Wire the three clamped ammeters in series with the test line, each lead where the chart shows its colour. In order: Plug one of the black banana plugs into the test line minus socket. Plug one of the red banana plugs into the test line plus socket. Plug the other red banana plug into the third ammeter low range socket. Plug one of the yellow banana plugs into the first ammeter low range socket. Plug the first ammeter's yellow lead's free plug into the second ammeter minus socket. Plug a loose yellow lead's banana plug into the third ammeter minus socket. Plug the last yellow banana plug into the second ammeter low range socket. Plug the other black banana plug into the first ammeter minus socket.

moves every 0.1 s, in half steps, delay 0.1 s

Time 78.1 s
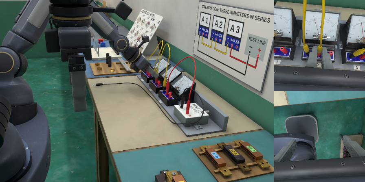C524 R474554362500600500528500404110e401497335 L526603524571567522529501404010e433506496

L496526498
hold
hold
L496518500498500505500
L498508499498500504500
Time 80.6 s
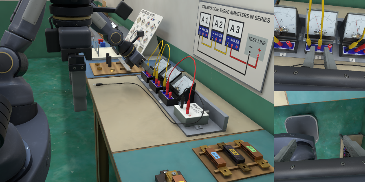C524 R474554362500600500528500404110e401497335 L518596522568570521529500404020e424500494

L431480509488502543510
L423484516485500548500
L420488517485500550500
L419492519484500552500
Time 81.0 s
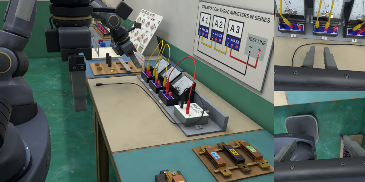C524 R474554362500600500528500404110e401497335 L503591524545588514528500404028e415496492

L419496519486500553500
L425504517486500551500
L425512517486500551500
L427520518485500550500
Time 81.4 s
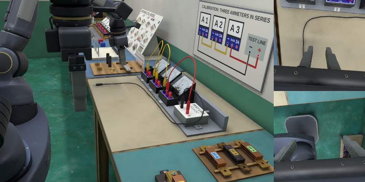C524 R474554362500600500528500404110e401497335 L486591528509600503528500404030e418498494

L429526517485500550500
L429530517486500553500
L431530518486500551500
L436532516485500548500
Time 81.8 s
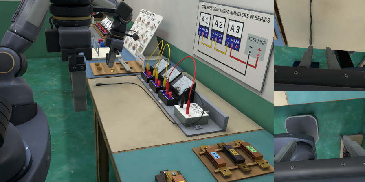C524 R474554362500600500528500404110e401497335 L471596532471595492528500404030e430505497

L447536512487500545500
L461540509490500537500
L476536505492500527500
L486530503495500515500
